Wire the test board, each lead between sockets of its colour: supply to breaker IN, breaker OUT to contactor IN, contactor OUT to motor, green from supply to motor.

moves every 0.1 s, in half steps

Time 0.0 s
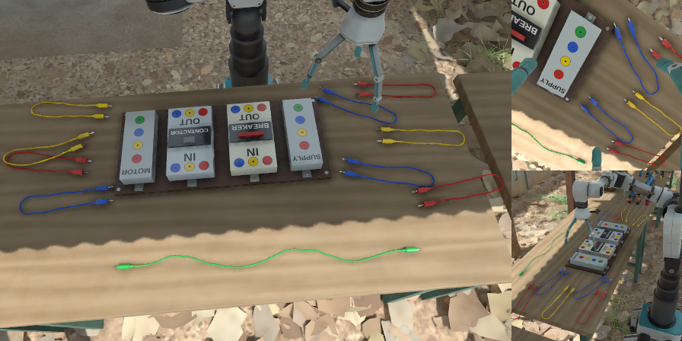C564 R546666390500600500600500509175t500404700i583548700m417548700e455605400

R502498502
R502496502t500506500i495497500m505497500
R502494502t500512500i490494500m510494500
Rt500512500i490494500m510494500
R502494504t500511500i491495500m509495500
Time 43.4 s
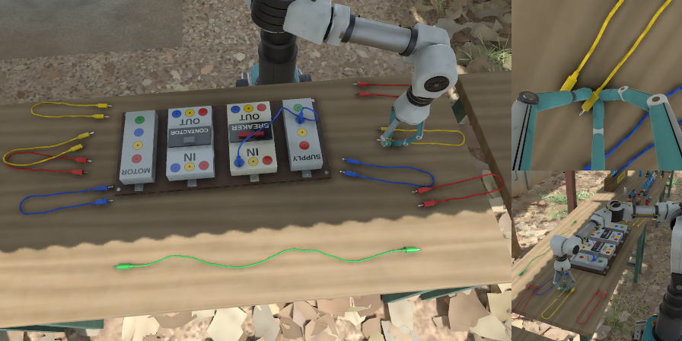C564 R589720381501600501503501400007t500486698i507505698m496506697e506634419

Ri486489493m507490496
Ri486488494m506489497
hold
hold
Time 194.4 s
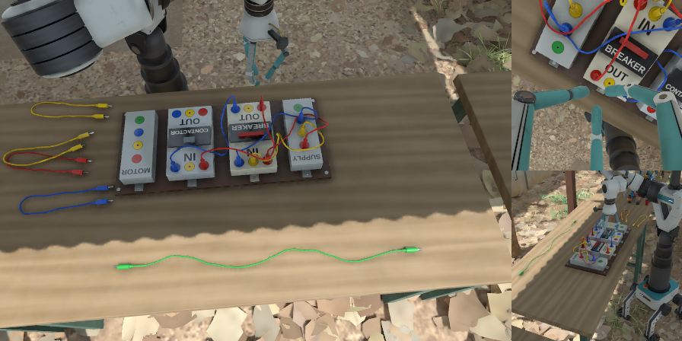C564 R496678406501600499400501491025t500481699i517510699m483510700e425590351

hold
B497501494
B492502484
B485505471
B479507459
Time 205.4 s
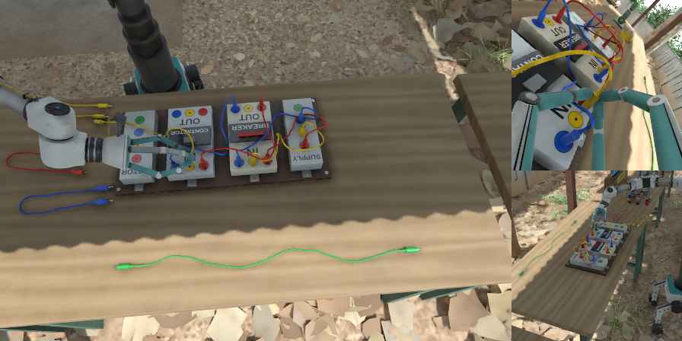C564 R451699359593536509518480404007t500487699i507506698m495506697e315652411

R504510494
R502510496
R502510500
R500510502
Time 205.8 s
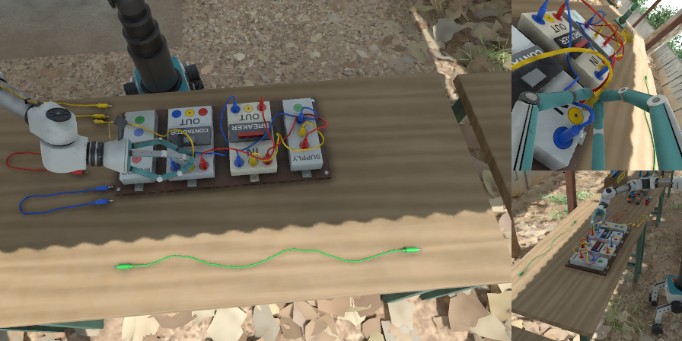C564 R451700358593536510518480404007t500487699i507506698m495506697e317654411

R502510504
R500510504
R494504502
R486500501
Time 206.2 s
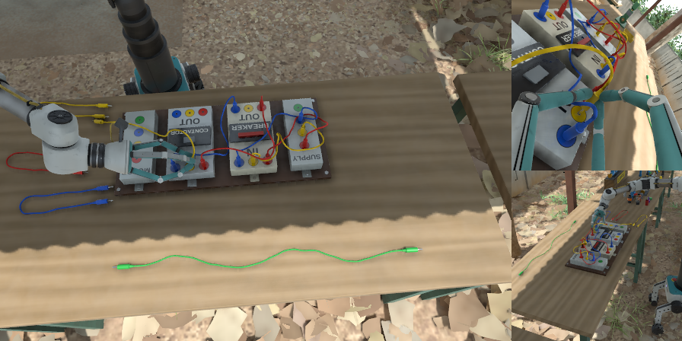C564 R451702358593536510519480404008t500487699i507506698m495506697e317655411

R480498499
R478498500
R482502499t500513496i490492496m509492496
Rt500515495i488491494m510491495
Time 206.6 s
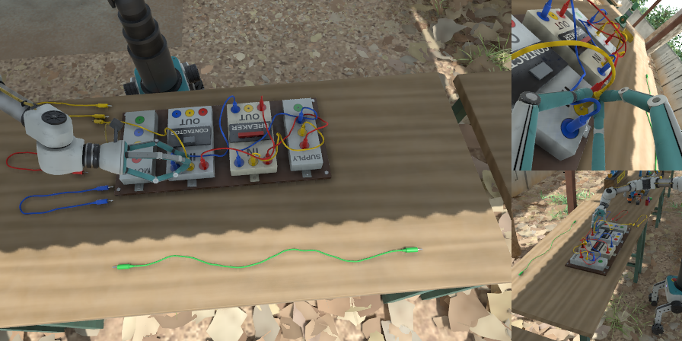C564 R448702358593536510518480404007t500487699i507507698m496506697e315655411

R494506502t500516494i487489493m512490494
R498508502
R498510502i487489494
R500512502t500516495
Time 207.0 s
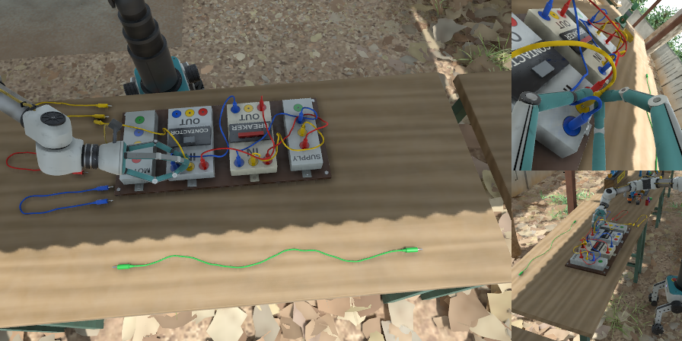C564 R447703358593535510518480404007t500488699i507507698m497506697e314656412

R500512502500500502500
hold
hold
R500504502
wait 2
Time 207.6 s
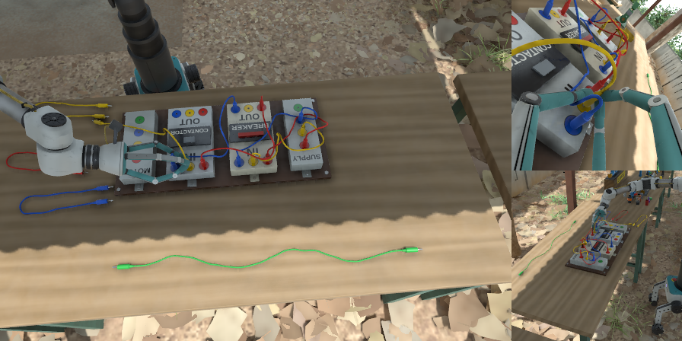C564 R447703358593536510518480404007t500488699i507507698m497506697e315656412

R500500502t500514495i488490494m509490495
R500494504500500504500t500506498i496495498m500495499
R504488506499502520500t500497500i505500501m491501502e507446489
R509480507499506542500t500494501i508502502m488503503e519396483
R515470509497510570500i509502502m488503503e550350476
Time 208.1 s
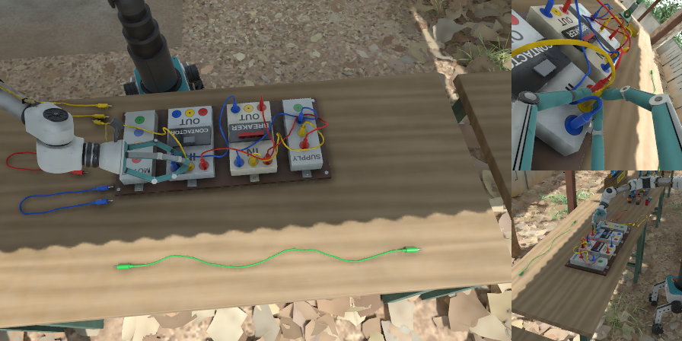C564 R447703358590542510519482404015t500484699i511508699m489507699e315650411

R519462511497514590500t500496500m494502501
R523460506496518609500t500499500i502501500m499500500
R524464502495520617500
R524468500493522617500t500501500i499500500e741372530
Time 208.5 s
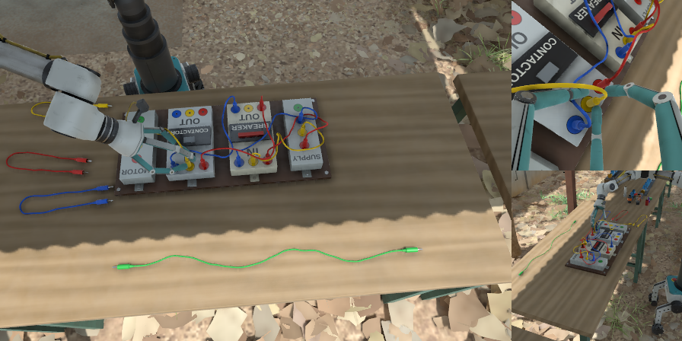C564 R448701359565576506520491403025t500481700i516509700m484509700e333624408

R524474500492520611500e765424553
R522478502493518595500
R521484507495514573500t500503500i498499500m503499500
R515490509497508546500t500505500i495497500m505497500
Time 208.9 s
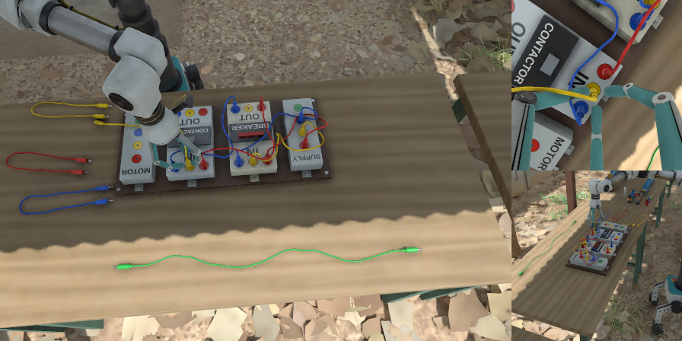C564 R449700357511599500513498401022t500483700i515509700m485509700e369614415

R507494510500504526500t500502499i497498499m503499499
Rt500507498i491494497m509495497
Rt500504500i497498500m503498500
R500500506i498499501m502498501
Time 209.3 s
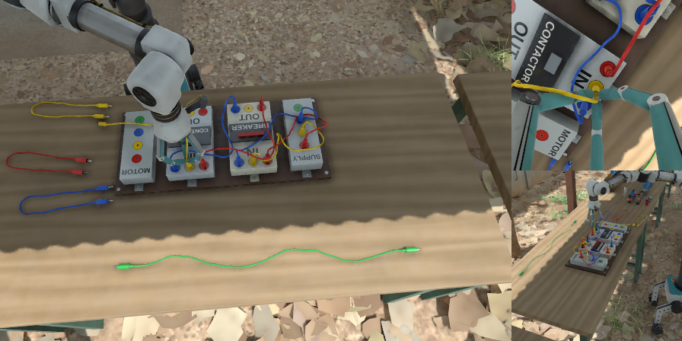C564 R449699358500600500511500401006t500490698i508504698m493504698e379617419

Rt500498501i501501501m498501501
Rt500506498i491495497m509495497
Rt500501500i499499500m501500500
R500502504t500504499i496497499m504498499
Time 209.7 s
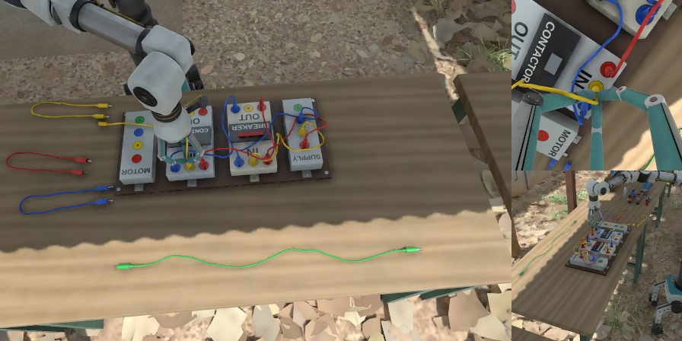C564 R449699358500600500511500401004t500490699i507504699m493504699e379617419

R500508504t500510497i488493495m512493495
R500518504t500516494i480489491m520489491
R500526504i482489491m518490491
R500534504t500513495i483490492m516490493
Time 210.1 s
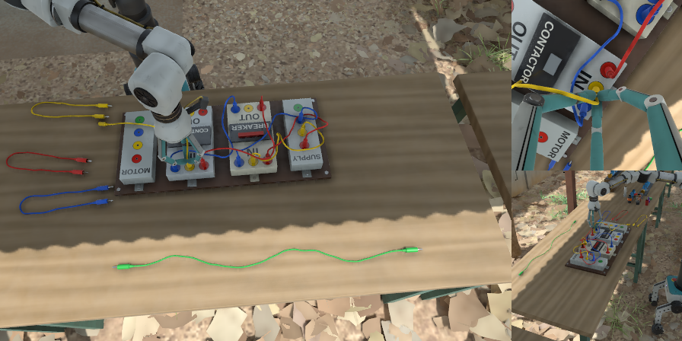C564 R449700358500600499511500401001t500492698i506504698m495503698e380618419

R500536504
R500536504t500514495i482489492m518490492
Ri482489492
Rm518490492
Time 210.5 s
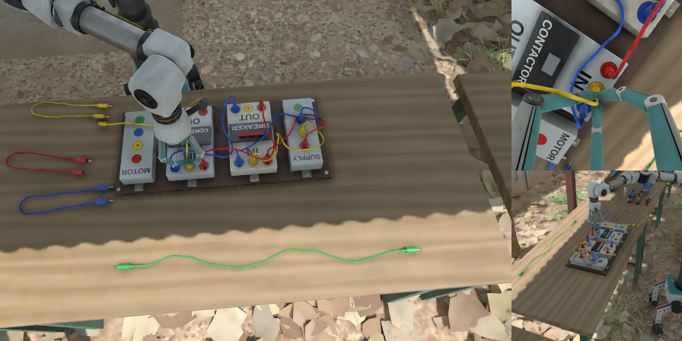C564 R448702358500600499511499401001t500492698i506504698m495503698e380619419

Ri481489492
hold
hold
R500510504t500513495i483490493m516491493
R500492502t500507498i491495497m508495497
